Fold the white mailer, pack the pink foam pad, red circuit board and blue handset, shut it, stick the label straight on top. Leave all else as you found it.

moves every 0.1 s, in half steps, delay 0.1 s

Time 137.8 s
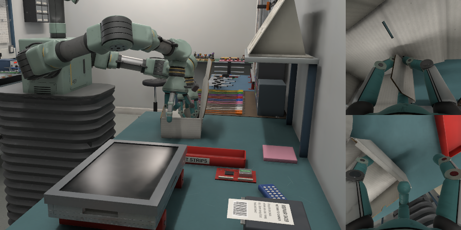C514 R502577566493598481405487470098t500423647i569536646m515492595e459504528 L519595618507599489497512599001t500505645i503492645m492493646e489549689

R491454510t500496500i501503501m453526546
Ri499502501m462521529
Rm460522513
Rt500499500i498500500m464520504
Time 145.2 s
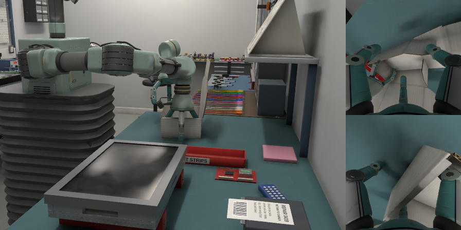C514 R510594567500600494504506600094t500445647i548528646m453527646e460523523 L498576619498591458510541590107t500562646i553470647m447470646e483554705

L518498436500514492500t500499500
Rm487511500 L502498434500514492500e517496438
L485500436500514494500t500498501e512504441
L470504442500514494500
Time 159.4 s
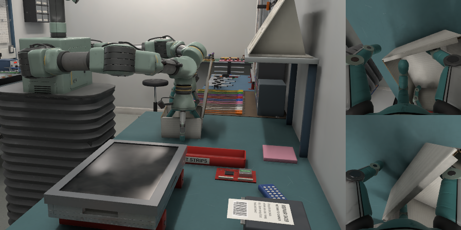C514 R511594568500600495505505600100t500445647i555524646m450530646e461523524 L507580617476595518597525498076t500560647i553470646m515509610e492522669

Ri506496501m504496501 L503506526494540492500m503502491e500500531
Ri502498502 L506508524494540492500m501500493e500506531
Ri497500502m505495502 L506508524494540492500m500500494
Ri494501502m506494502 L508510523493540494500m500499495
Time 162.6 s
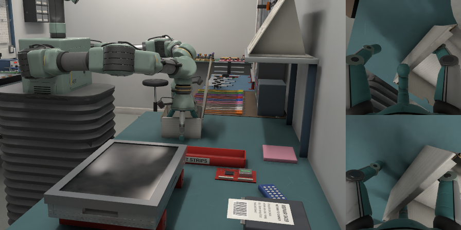C514 R511594568499600494504506600084t500444647i541529646m462523646e461523524 L509584625494598518585515450081t500563646i553470646m518510595e491522681

Ri512500502m483510501 L501522504
Ri513500502m481511501 L503522505
Ri514500502m481511500 L503526505m498500503
Ri516500501m482510499 L503530505m496500506
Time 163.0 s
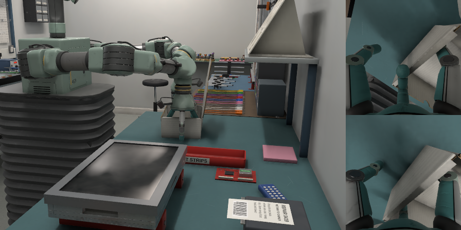C514 R511594568500600494505506600088t500444647i541529646m456526647e461523524 L509586625494598518586514450082t500563646i553470646m520510592e491524681

Ri517500501m484509499 L502534507504498499500m494500510
Ri518500501m488506499 L502536507m493501512
Ri519500501 L502540507507500498500m493502512
Ri521500501m494502500 L502542507
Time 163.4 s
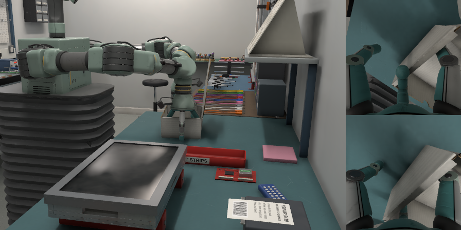C514 R511594568500600494505506600097t500444647i541529646m446532646e461524524 L509586625494598517586514451081t500563647i553470646m520510590e491524681

Ri522500501m496501500
Ri524500500m497500500
Ri525500500m498499500
Ri526500500m499499501
Ri527500499m500498500
Ri528500499m501497500 L502542507509498498500
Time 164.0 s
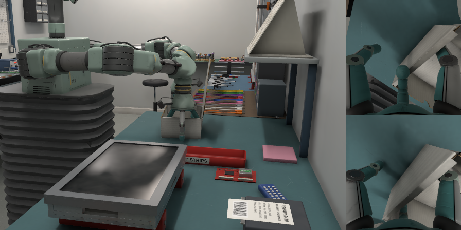C514 R511594568500600494505506600096t500445647i543528646m447532647e461524524 L509586625495598517586513450081t500563647i553470646m520510590e491524681

Ri527500499m502497500 L502540509509496496500
Rm504496501 L502540509511494497500
Ri517501499m505495501 L502540509511492497500
Ri513499499m506494501 Lm497500507
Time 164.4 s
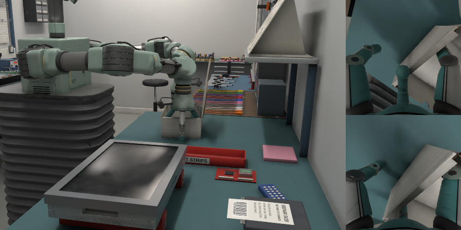C514 R511594568500600494505506600106t500445647i561527646m446532646e461524524 L509586625495598519586514452082t500564647i553470646m520510590e491524681

Ri506499500m507493501 L502540509509492496500m495500511
Ri502498500m508492501 L502540509511490497500m494501512
Ri500498500m508492500 Lm493502512
Ri497497501m508493501 L503538511m493502513
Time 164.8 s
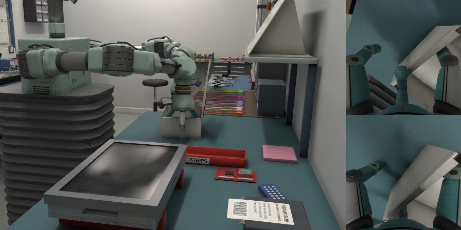C514 R511594568500600494504506600107t500445647i564527646m448530646e461524524 L509586624495598520588513454083t500564646i553470646m522510587e491524680

Ri494497501m509493501 Lm494502513
Ri491497501
Ri488496502
Ri486496502m510494502
Ri483496502m511494502
Ri482496502m512494502
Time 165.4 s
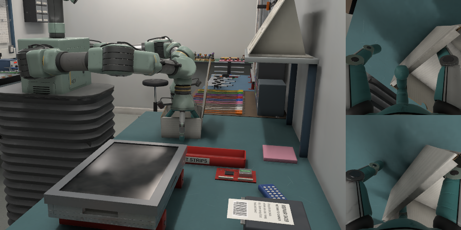C514 R511595568500600494504506600105t500445647i561527645m448528646e461524524 L509586624496598521588513454084t500564646i553470646m522510588e491524679

Ri481496502m513494502 L505534512
Ri480496502m515494502 L505528512506496502500
Ri480496502 L505522512505496504500
Ri480497501m517494501 L505518512503496503500
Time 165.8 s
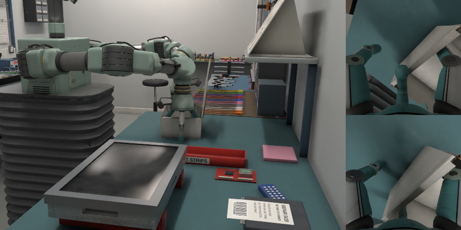C514 R510594568501600494504506600101t500445647i554527645m447528646e461524524 L509586625495598520588514454084t500565646i553470646m522511589e491524679

Ri480498501 L505512512503496503500
Ri481498501m518495501 L506508510503498503500m494499508
L506504510503498503500m493500507
Ri486498502m518494501 L504500507501498502500m493501506
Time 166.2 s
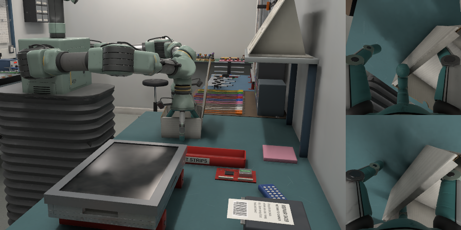C514 R511594568501600494504506600095t500445647i545527645m449528646e461524524 L509586625493598520586516452083t500565646i553470646m520511593e491523680

Rm519494501 L504494507m493501507
Ri492499503 L504492507501498498500m493501508
Ri496500503 L504488507
Ri499501503 L503486505499498496500
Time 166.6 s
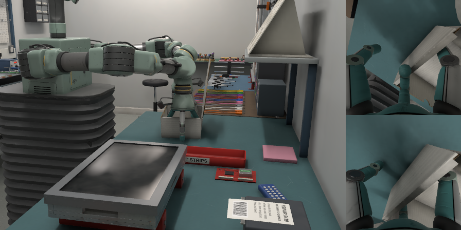C514 R511594568501600494504506600085t500444647i538526646m456526647e460523524 L509585626492598519585517450080t500565647i553470646m514511597e491523681

Ri502501503m509497501 L501486504m506498496
Ri504502503m505499501 L501490504499498498500m508498494
Ri506502503m502500501 L501494504501498498500m507499493
Ri508503503m500501501 Lm501501498
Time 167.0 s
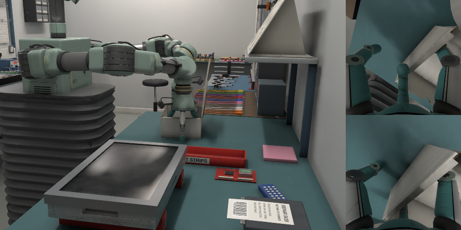C514 R511594568500600494504506600081t500444647i538526646m462524647e461523524 L509584626493598518584516449082t500566647i553470646m519509596e491522682

Ri510503503m498501501
Ri512503502m495502501
Ri514504502m493503501 Lm499500501
R500498500500500500500i516504502m491503501 L500498500500500500500
Ri518505502m489504502
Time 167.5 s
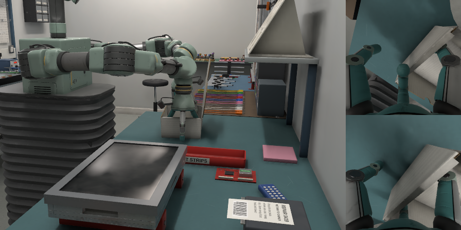C514 R511594568500600494504506600082t500444647i538526646m462525646e461523524 L509584626493598519584516449083t500566646i553470646m518511595e491521682

Ri518504501m489504501
Ri511502499m494502500
Ri507501499m494502499
R494508500494500498500i503500499
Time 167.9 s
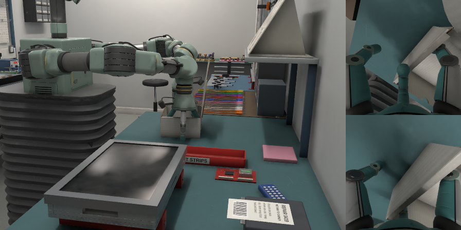C514 R511594568500600495504505600099t500444647i555530648m453528648e460523523 L510584626493598519584516449080t500562647i553470646m518510595e491521682

R488526499490498499500i499499499m497500499 L497496503499496498500
R485538496485498500500i497498499 L496494505
R485538496i496497501 L496494505499496498500
R489538495i496496502m501499501
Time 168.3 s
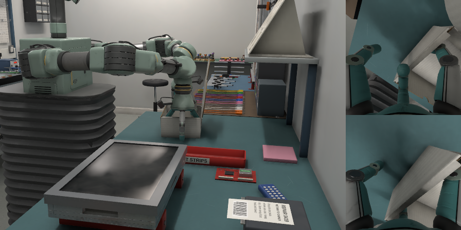C514 R510594568500600492504508600102t500445647i555531645m448529646e461523524 L509583626493598518585515450080t500563647i553470646m518510595e491521683

Ri496496502m504499501
Ri496495503m505499502 L502500499
Ri495495503m506499502
Ri494494503m507499502
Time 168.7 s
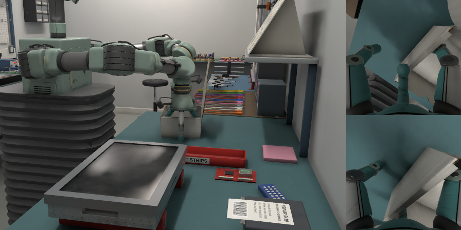C514 R510595568500600493504507600102t500445647i553531644m446528645e461523524 L509583627494598518585514450081t500563647i553470646m518510595e491521683

Ri493493504m508499502
Ri492493504m509499502
Ri491492504m510499502
Ri490492504m511499502
Ri489492504m512499503
Ri488491503m513499502
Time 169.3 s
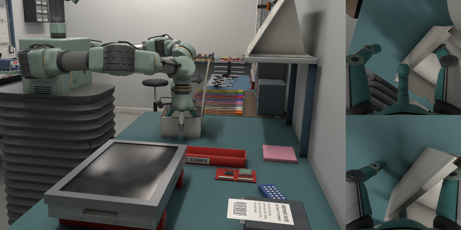C514 R510594568500600493504507600101t500445647i553530646m447528646e461523524 L509583627494598518586514450081t500563647i553470646m518510595e491521683

Ri487491503m514499502
Ri486490502m515499501 L501502502
Ri485490502m516499501 L501508504500502500500
Ri484490502 L500514506
Ri483489502m517499501 L500520508501502502500
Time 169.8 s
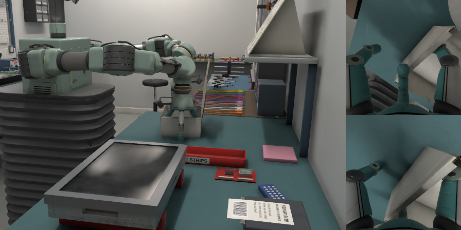C514 R510594568500600493504507600100t500445647i553530646m449528647e461523524 L509584627494598517585514449081t500563647i553470646m518510595e491522683

Ri482489502m515499501 L500520506
Ri482489502 L500520506
Ri482488502 L501518504
Ri481488502 L501518504504496501500
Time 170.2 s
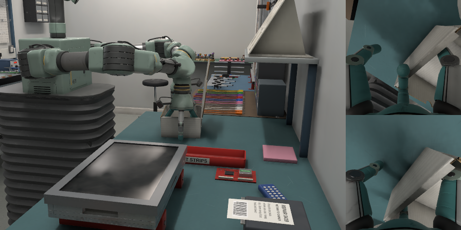C514 R510594568500600493504507600096t500445647i552530646m455529647e461523524 L509586627494598517584514448082t500565646i553470646m518510594e491523684

Ri481488501m509498501 L500522506504496499500
Ri480487501 L502526507m499500503
Rm509498501 L502530509504498499500m498500506
Ri480487500m508498500 L502534509506498500500m496500509
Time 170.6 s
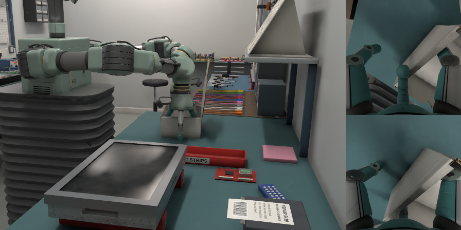C514 R509594568500600493504507600096t500444647i550530647m454529647e461523524 L509586627495598518585514449082t500565646i553470646m519510592e491524683

L502536509m495500512
Ri480486500 L502538509506498500500
Rm509498501
Ri480486500m509498501
hold
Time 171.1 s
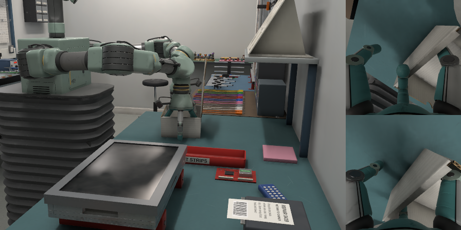C514 R509594569500600493504507600095t500444647i549529646m452527646e461523524 L509586627496598518585513449083t500565646i553470646m520511593e491524683

Rt500498500i482487501m507499502 L502536509m498499502
R500534494488502499500 L501524502t500499500m499500501
R498526501488508499500m506500502 L499504496t500501500
R497508503487508501500m506500501 L500470492t500502501i502499500m498499504
R498486499m505501501 L496430491i503498500m497499504
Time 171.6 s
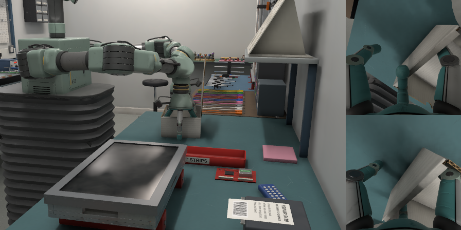C514 R509594569500600492507508599094t500443647i548524647m453527647e461523524 L508586627495598519585514450083t500565646i553470646m520510591e491523682

R497452497i486495500 L486394490502502499500
R490414499494500498500i502504500m500501501 L473380492502504499500t500507501m488493525
R490382506499500498500i513509500m495501500 L460382518501494498500t500508500m466481544
R492372508500502500500i515510499m494501499 L455396550497478497500t500507499m459477542
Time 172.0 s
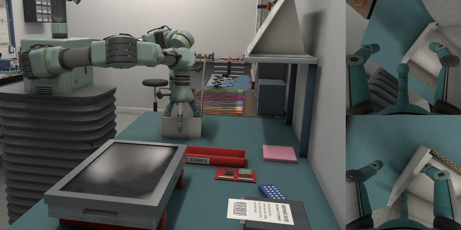C514 R509584569499599489508511599084t500443647i536520648m456528648e461517526 L507568625496598521585515449084t500571648i555468646m513507608e489511681

R486396469494494498500i512507499 L460432593493456494500t500502499m455474529e478482600
R475434418485480496500m497500499 L466470623494436492500t500499499m456475513e474516632
R466472374477470494500 L468492636492426492500t500496499m467481505
R463488363473466492500 L465490633492424492500t500495499
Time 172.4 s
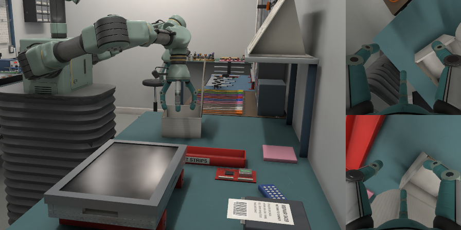C514 R506567560503599483501517599098t500443647i549528647m451529647e455503522 L499556643495599515597509477107t500573647i555468646m459476647e485505698

R462492361473466492500 L462486630492428492500t500495500m491495500
R461492365473468492500 L462484630494428492500t500494500m496498500
R460490366473468492500 L464484631494428492500t500495500
R462490367473468492500 L464484631494428492500
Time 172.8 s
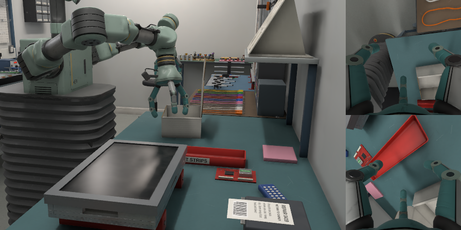C514 R500566533513594468481534592099t500443647i550528647m450529647e442499507 L492554668495600507597503525113t500566647i555468646m446469647e473511725

R463490365473468492500 L463484633493424490500
R463490365475468493500 L463484633493420490500
R461490365475468493500 L472488594496444493500
R461490365473468492500e398520442 L487494540498482499500
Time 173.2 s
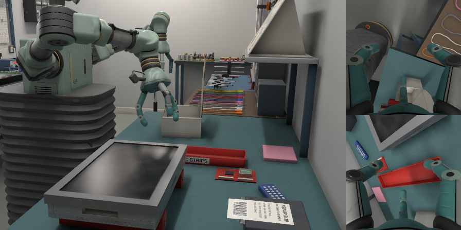C514 R494564507526586457465550579099t500443647i550528647m450529647e424499493 L485552693500600500572500569112t500564647i555468646m445469647e452516747

R463492365473468492500e395532446
R466494368475470493500e394554448 L502498492
R472496405483478495500e423552464 L499498496502502501500
R484494454
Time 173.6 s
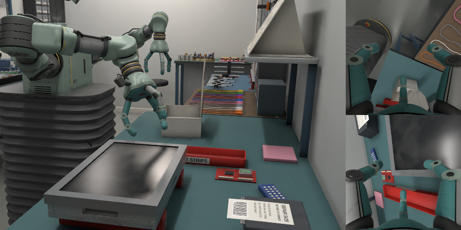C514 R488562481540577451453563561099t500443647i550528647m450529647e403505482 L485551695500600500571500571112t500564647i555468646m445469647e448517750

R494494490
hold
hold
hold
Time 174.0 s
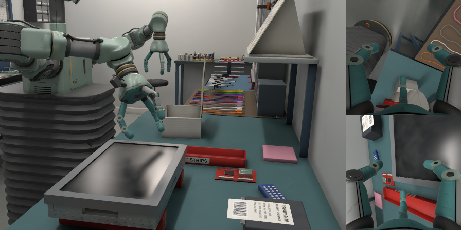C514 R487562478542576450452565558099t500443647i550528647m450529647e398509479 L485551695500600500571500570112t500564647i555468646m445469647e448517750

hold
R494496498 L496496499
L496496501
hold
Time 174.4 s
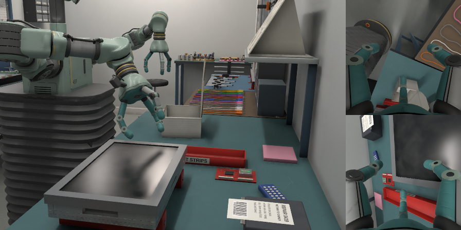C514 R487562478542576450452565559099t500443647i550528647m450529647e398509479 L485551695500600500571500570112t500564647i555468646m445469647e448517750

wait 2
Rt500505500i503502500m497502500 L498498499
Rt500503501
Rt500501501i503502500m497502500
Rt500501501i503502500m497502500
Rt500501501i503502500m497502500
Ri503502500m497502500
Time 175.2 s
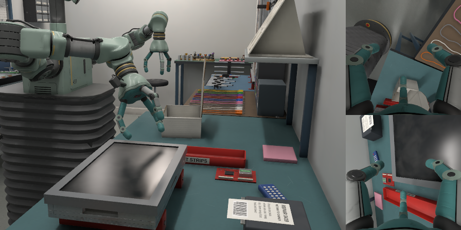C514 R487561478542576450452565559103t500446648i554531647m446531647e398509479 L485551695500600500571500570112t500564647i555468646m445469647e448517750

Rt500501501i503502500m497502500
Rt500502501i503502500m497502500
Rt500503500i503502499m497502499
Rt500503500i503502499m497502499
Rt500504500i503502499m497502499
Ri503502499m497501499
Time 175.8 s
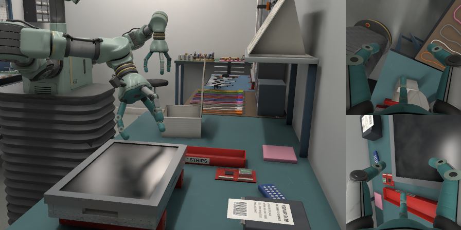C514 R487561478542576450452565559108t500450649i559534646m441535646e398509479 L485551695500600500571500570112t500564647i555468646m445469647e448517750

Rt500503501
Rt500503500 B499498502
Rt500504500 B498493510
Rt500504500 B495485521
Rt500503500 B493477531
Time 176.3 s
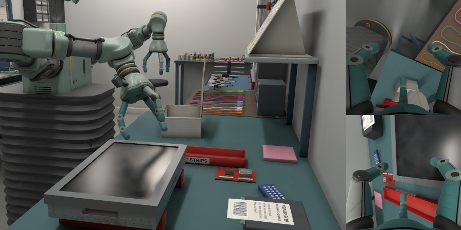C514 R489561479543576451450565557108t500455649i561535646m439535645e399509478 L482551696500600500570500572112t500564647i555468646m445469647e446517749

Rt500503500 B490469541
Rt500503500 B489462550
Rt500503500 B487456558
Rt500503500 B486451565
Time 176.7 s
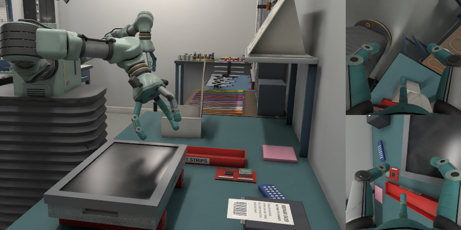C514 R500561480549576457443565551106t500459650i561536645m439535645e409509470 L465551695500600500560500580112t500564647i555468646m445469647e424517744

Rt500503500 B485447571
B485443575
Rt500502500 B484441578
Rt500502500 B484440580
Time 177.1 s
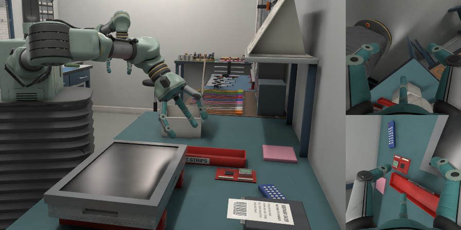C514 R517561488557576468434565537104t500462650i561536645m439535645e431509458 L437551689500600500541500591112t500564647i555468646m445469647e388517729

Rt500502500 B484440579
Rt500502500 B485442577
Rt500502500 B485445574
B486448570
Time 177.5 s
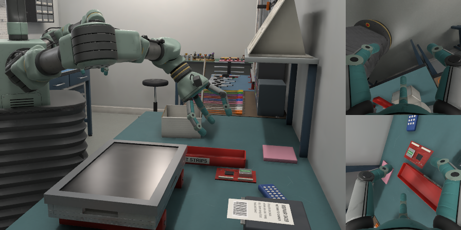C514 R535561499563576483427565521102t500464650i561536645m439535645e458509450 L409551676500600500518500598112t500564647i555468646m445469647e351517703

Rt500502500 B487452563
B488458556
Rt500502500 B489465548
Rt500502500 B491472538
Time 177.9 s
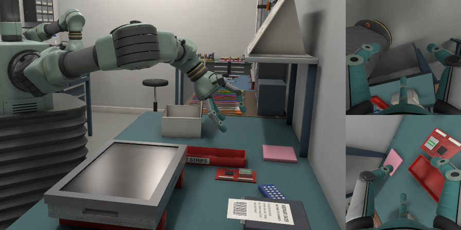C514 R547562510565576495424565507101t500466650i561536645m439535645e481509449 L390551661500600500500500600112t500564647i555468646m445469647e327517676

B493479528
Rt500502500 B496487518
hold
Rt500502500
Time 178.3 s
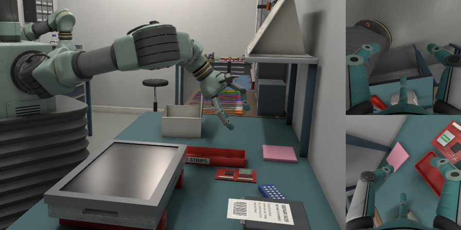C514 R550562516565576500424565501099t500468650i561536645m439535645e492509450 L383551654500600500492500600112t500564647i555468646m445469647e317517662

Rt500502500
R496496499501500498500
Rt500502500
Rt500502500
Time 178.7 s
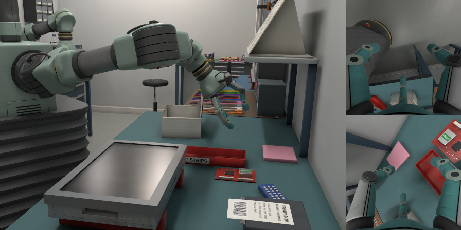C514 R550561517565576500424565501098t500470650i561536645m439535645e492509449 L383551655500600500492500600112t500564647i555468646m445469647e317517662

Rt500502500
Rt500502500
Rt500503500
hold
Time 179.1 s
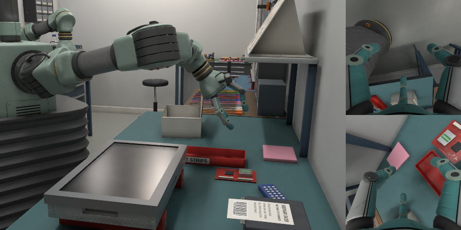C514 R550562516566576500424566501096t500473650i561536645m439535645e492509449 L383551655500600500492500600112t500564647i555468646m445469647e317517662

Rt500503499
Rt500503499
hold
Rt500502500
Rt500502500
Rt500502500
Rt500503499
hold
Rt500503499
R506502502t500508498i504502500m496503500
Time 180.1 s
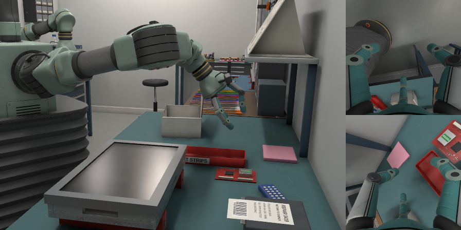C514 R550561516566576500424566501091t500481648i561536645m439535645e492509449 L383551655500600500492500600112t500564647i555468646m445469647e317517662

R541522516493498494500t500507499
R580544533486494490500i504502500m496502500
R606560544481492486500i504502500m496502500
R613564548481492484500i504502500m496502500
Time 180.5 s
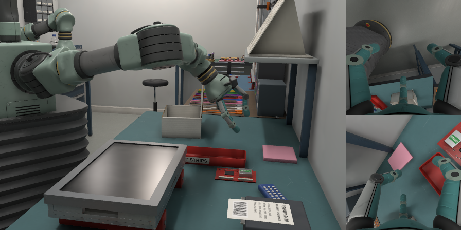C514 R557565519568574498426568497092t500488647i565538645m435538645e495509455 L383551655500600500492500600112t500564647i555468646m445469647e317517662

R612558546485496486500i504503500m496502500e539532604
R607552540491500489500i505503499m495503499e535538607
R606544538496504491500i505503499m495503499e528544608
R604542537500508494500i505503498m495503498
